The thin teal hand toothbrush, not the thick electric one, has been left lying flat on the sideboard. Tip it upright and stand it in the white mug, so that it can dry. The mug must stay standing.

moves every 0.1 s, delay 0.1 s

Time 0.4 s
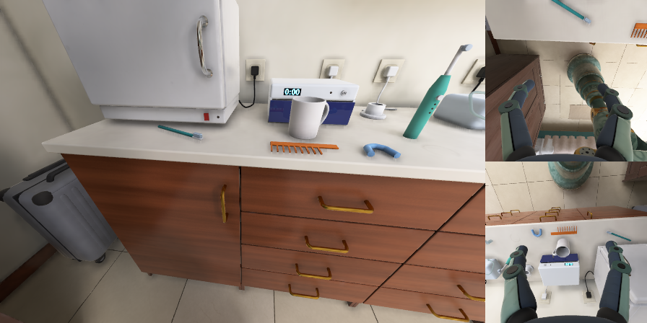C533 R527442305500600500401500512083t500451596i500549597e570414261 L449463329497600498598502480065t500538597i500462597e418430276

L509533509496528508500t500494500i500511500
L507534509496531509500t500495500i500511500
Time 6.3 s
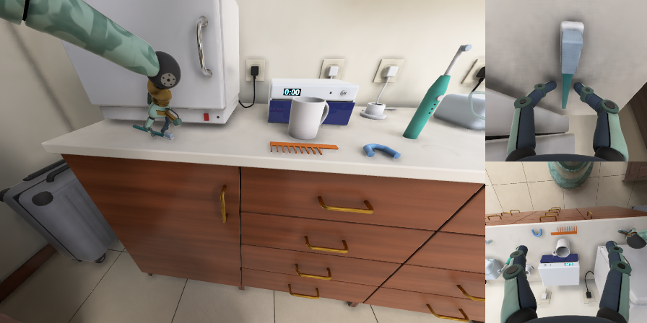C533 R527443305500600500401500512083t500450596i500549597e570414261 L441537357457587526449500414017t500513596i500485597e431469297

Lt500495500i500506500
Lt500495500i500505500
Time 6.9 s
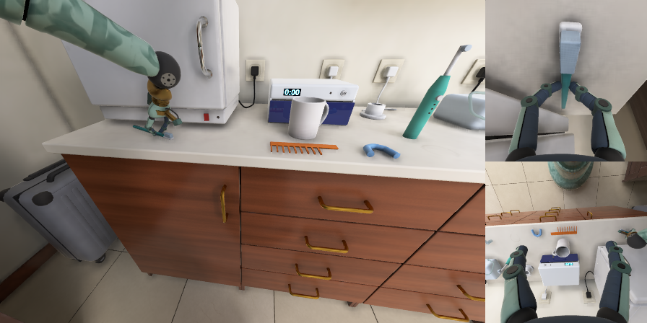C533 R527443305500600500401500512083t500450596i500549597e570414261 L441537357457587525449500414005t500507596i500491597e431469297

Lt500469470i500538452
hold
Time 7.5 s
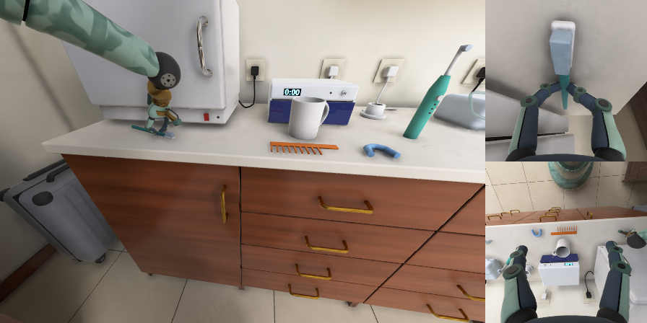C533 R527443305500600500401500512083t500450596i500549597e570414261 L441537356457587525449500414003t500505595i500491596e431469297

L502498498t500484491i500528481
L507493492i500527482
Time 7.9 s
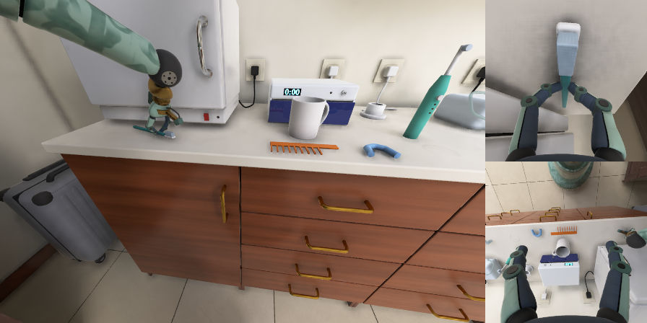C533 R527443305500600500401500512083t500450596i500549597e570414260 L444534353457587525449500414004t500507596i500492596e429467297

L532471475500499497500
L539466477499498491500e500480499
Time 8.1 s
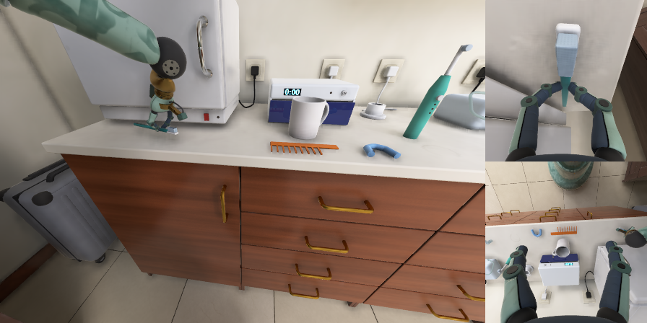C533 R527443305500600500401500512083t500450596i500549597e570414261 L451528348459587525450501414004t500507596i500492596e428463296

L543464481498496484500e501480500
L545464486497495477500
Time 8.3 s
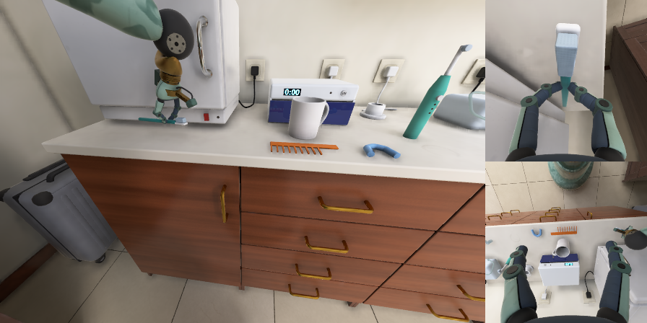C533 R527442305500600500401500512083t500450596i500549597e570414261 L460521344468592523452505412004t500507596i500492596e428458296

L546465489497494474500
L547465493497493473500
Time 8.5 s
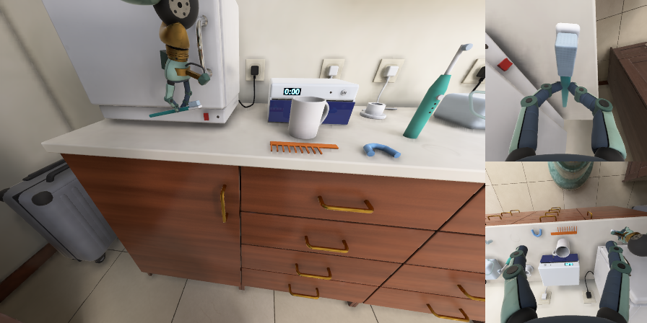C533 R527442305500600500401500512083t500450596i500549597e570414261 L470513342486597520458512410004t500507596i500492596e428456295

L549466496497493472500
L549467499497494472500
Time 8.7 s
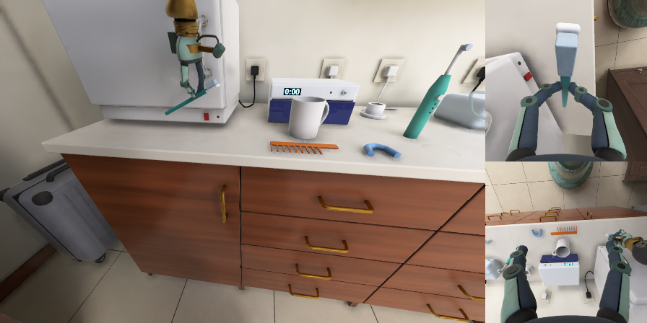C533 R527442305500600500401500512083t500450596i500549597e570414261 L481506341505598517466518408004t500507596i500492596e429456296

L549468501497494472500e511499505
L549469503497494472500e515500507
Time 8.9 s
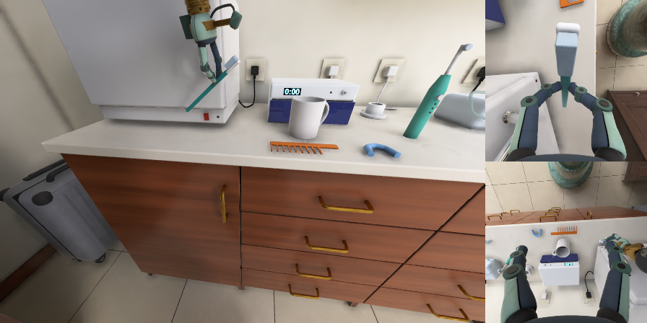C533 R527442305500600500401500512083t500450596i500549597e570414261 L492499342525596516474522406004t500507596i500492596e431456297

L550470505497493472500
L551472506497493473500
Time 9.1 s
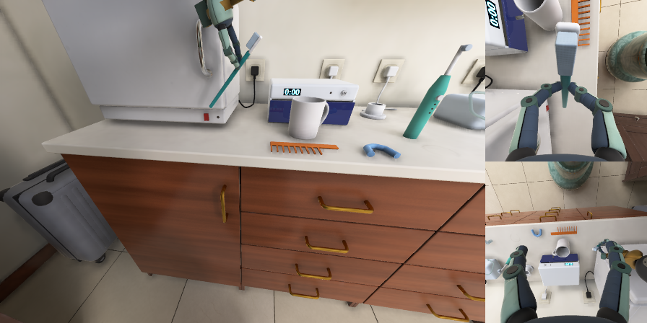C533 R527442305500600500401500512083t500450596i500549597e570414261 L503492343543589515484524404004t500507596i500492596e434456298

L551473507497494473500
L551475509497494472500
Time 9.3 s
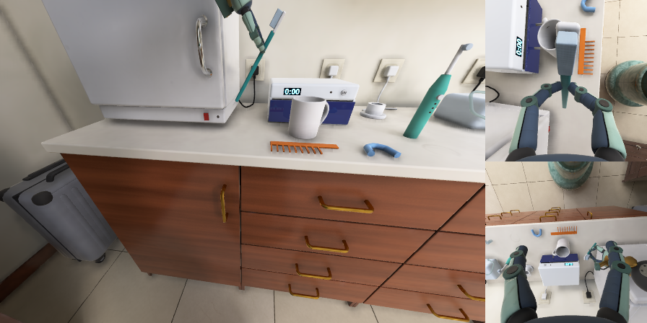C533 R527442305500600500401500512083t500450596i500549597e570414261 L515486345560579516494524403004t500507596i500492596e438458300

L551477510497494473500e528510508
L549481510498495478500
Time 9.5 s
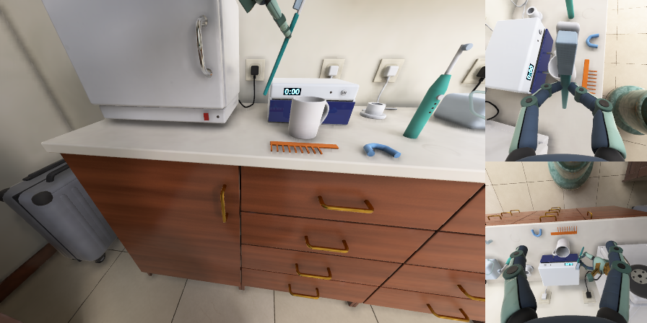C533 R527442305500600500401500512083t500451596i500549597e570414260 L526482347574565517503522403004t500507596i500492596e444460302

L545486509499496484500
L534496506499497491500
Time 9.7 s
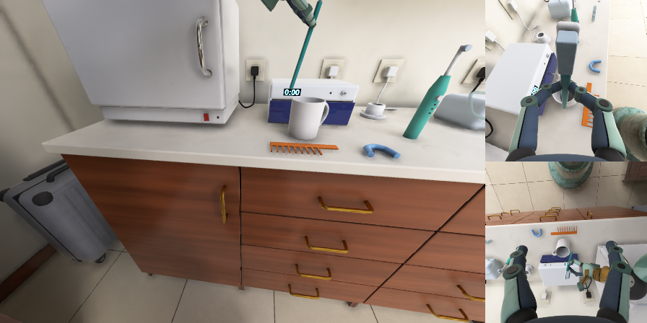C533 R527443305500600500401500512083t500450596i500549597e570414261 L536479350581556519509520402004t500507596i500492596e452462303

R500499499 L522503503500499496500
L510504500
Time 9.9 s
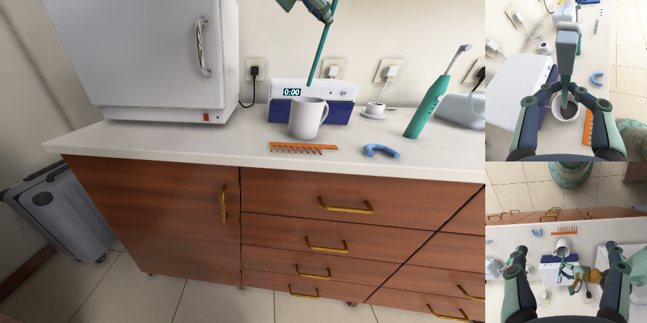C533 R527443305500600500401500512083t500450596i500549597e569414260 L541479351583553519510520402004t500507596i500492596e456463303

L502501499
hold
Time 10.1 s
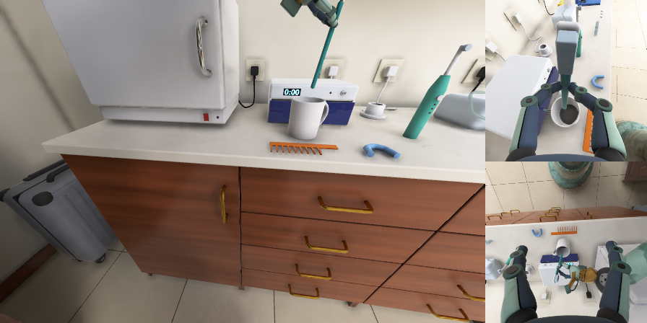C533 R527443305500600500401500512083t500450596i500549597e570414260 L542480351583553519510520403004t500507596i500492596e457464304

hold
hold
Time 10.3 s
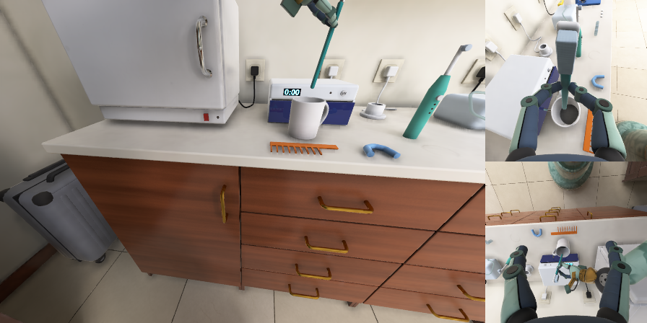C533 R527443305500600500401500512083t500450596i500549597e570414261 L542480351583553519510520403004t500507596i500492596e457464304

hold
L499510498
L499523498499500500500
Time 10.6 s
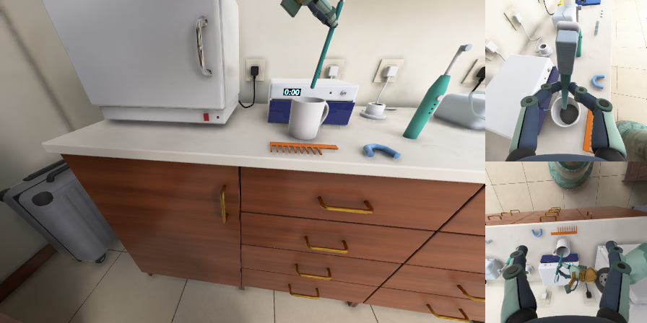C533 R527443305500600500401500512083t500450596i500549597e570414261 L542480351583553520510520403004t500507596i500492596e457465304

L499535498498500500500
L500541498497499499500
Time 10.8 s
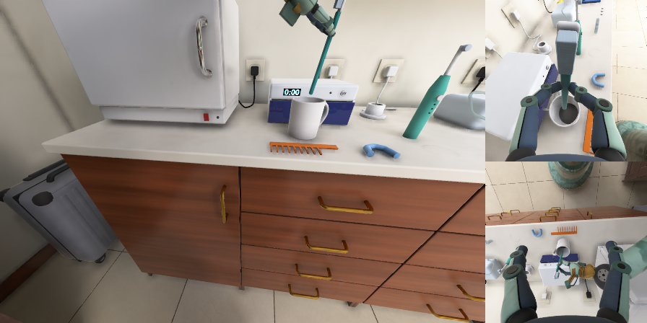C533 R527443305500600500401500512083t500450596i500549597e570414261 L542486351583553519510519402004t500507596i500492596e457469304

L501543496
L501539496e504521498
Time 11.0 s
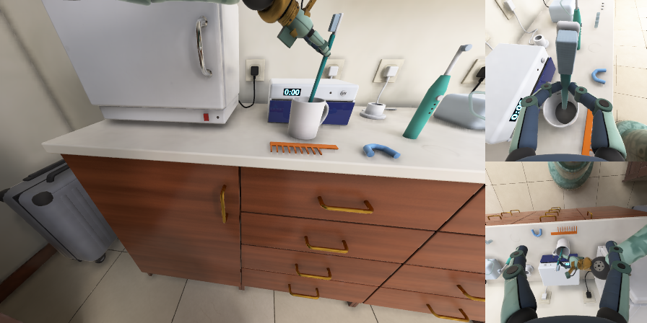C533 R527443305500600500401500512083t500450596i500549597e570414261 L542496351583553518511517402004t500507596i500492596e457475303

L500529496
L500518497
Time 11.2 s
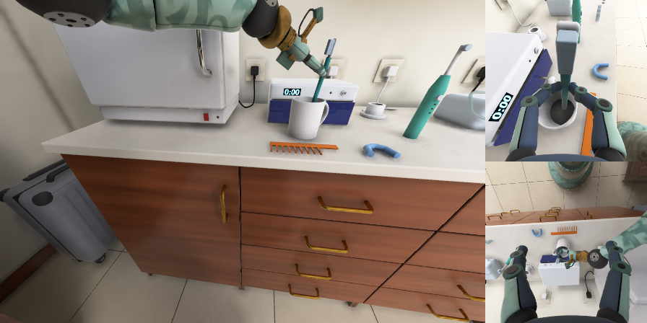C533 R527442305500600500401500512083t500450596i500549597e569414261 L543504350583553518511516402004t500507596i500492596e457478303

L499508497
L499502498
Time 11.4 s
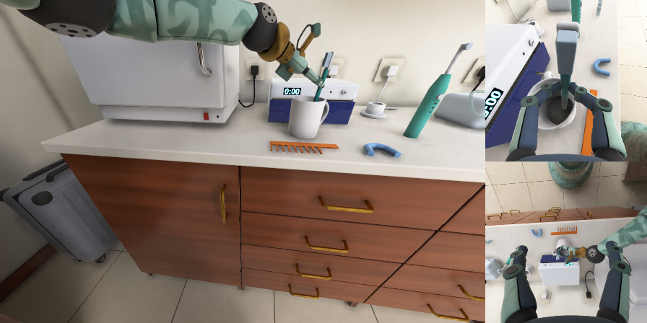C533 R527442305500600500401500512083t500450596i500549597e569414260 L543507350583553518511516402004t500507596i500492596e457479302

hold
hold
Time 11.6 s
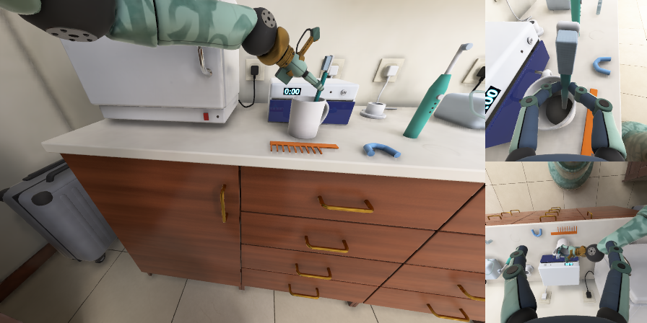C533 R527442305500600500401500512083t500450596i500549597e569414261 L543507350583553518511517402004t500507596i500492596e457479302

Lt500486493i500523486
L500500499t500494497i500511495
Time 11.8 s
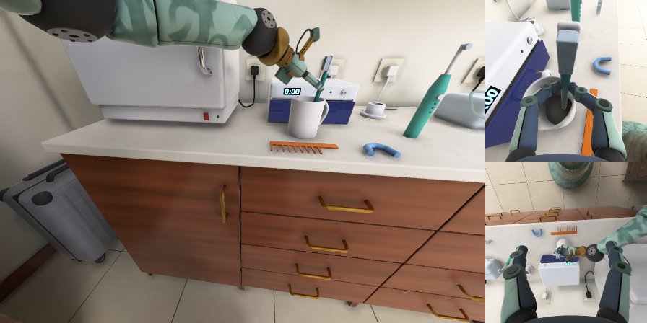C533 R527442305500600500401500512083t500450596i500549597e569414261 L543507350583553518511517402004t500507596i500492596e457479302

L499500499t500501500i500499500
L498500498t500503500i500497500
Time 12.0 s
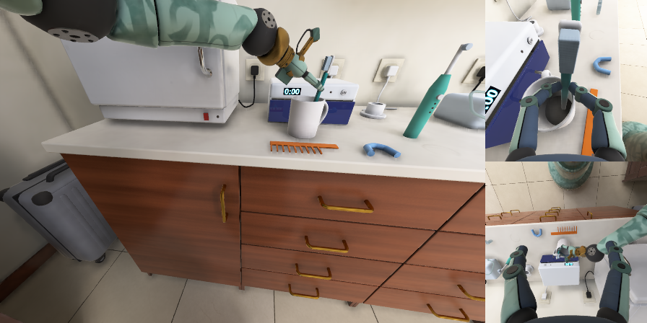C533 R527442305500600500401500512083t500450596i500549597e569414261 L543507350583553518511517402006t500508596i500491597e458479302

Lt500504500i500495500
L498498498t500515500i500486500
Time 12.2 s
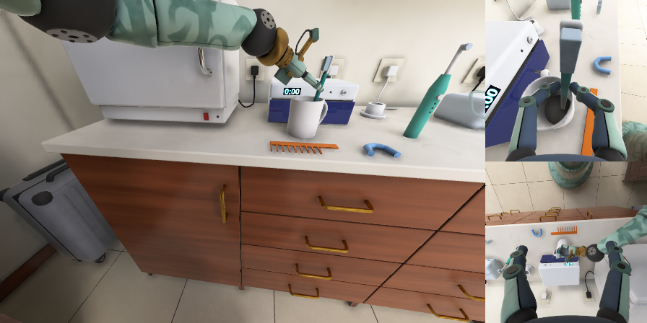C533 R527442305500600500401500512083t500450596i500549597e569414261 L542508350583553518511516402011t500510596i500489597e457479302

L493493497t500519500i500482500
L488486496t500515500i500486500
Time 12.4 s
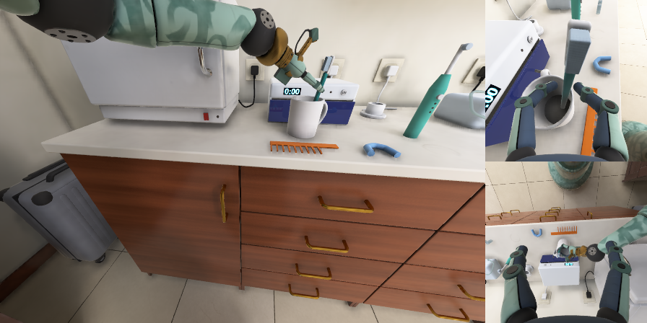C533 R527442305500600500401500512083t500450596i500549597e569414261 L541507350583553518511516402031t500521596i500480597e456479302

L481478494
L475472493
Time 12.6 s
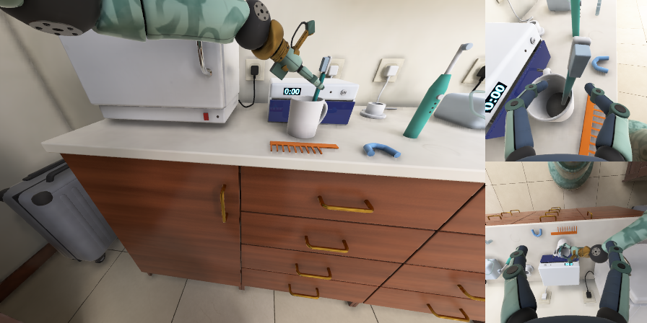C533 R527442305500600500401500512083t500450596i500549597e569414260 L537502349583553518511517402044t500528596i500473597e451476302

L472470493
L473471493
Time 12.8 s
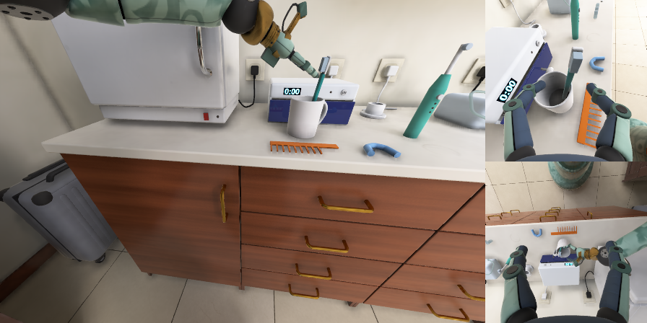C533 R527442305500600500401500512083t500450596i500549597e569414261 L531496348583553518511517402045t500528596i500472597e445473302

L478476493e480487496
L485482495e487488497
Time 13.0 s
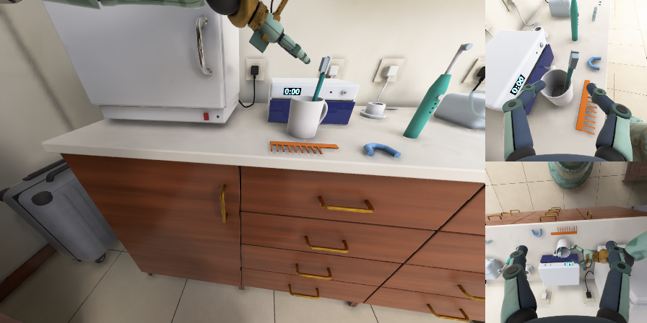C533 R527442305500600500401500512083t500450596i500549597e570414261 L526491346583553518511517402045t500528596i500472597e440470301

L493491497e494495498
hold
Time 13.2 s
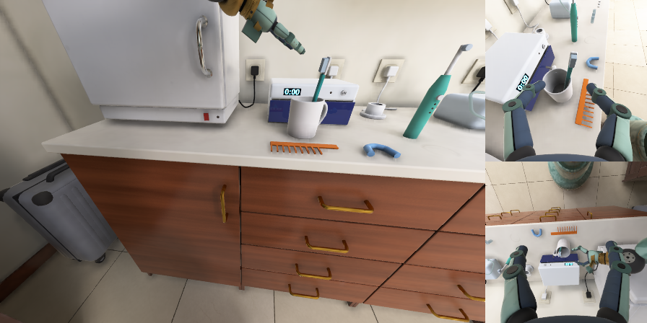C533 R527442305500600500401500512083t500450596i500549597e570414261 L525489346583553518511517402045t500528596i500472597e438469300

L500499499
hold
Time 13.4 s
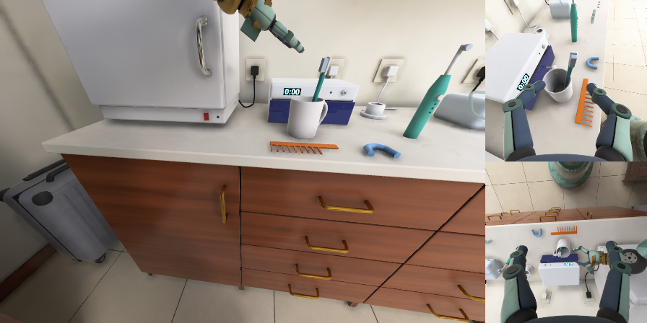C533 R527442305500600500401500512083t500450596i500549597e570414261 L524489346583553518511517402045t500528596i500472597e438469300

hold
hold
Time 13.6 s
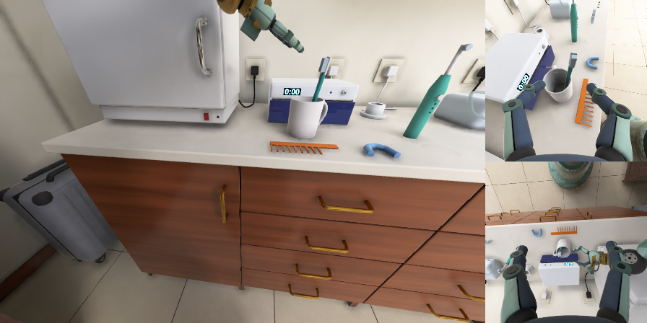C533 R527442305500600500401500512083t500450596i500549597e570414261 L524489346583553518511517402045t500528596i500472597e438469300

hold
hold
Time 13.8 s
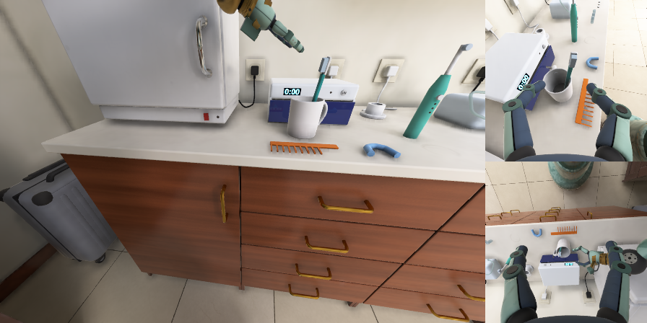C533 R527442305500600500401500512083t500450596i500549597e570414261 L524489346583553518511517402045t500528596i500472597e438469300

hold
hold
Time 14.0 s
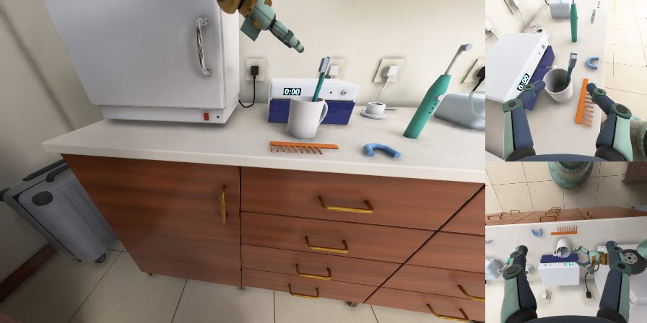C533 R527442305500600500401500512083t500450596i500549597e570414261 L524489346583553518511517402045t500528596i500472597e438469300

done
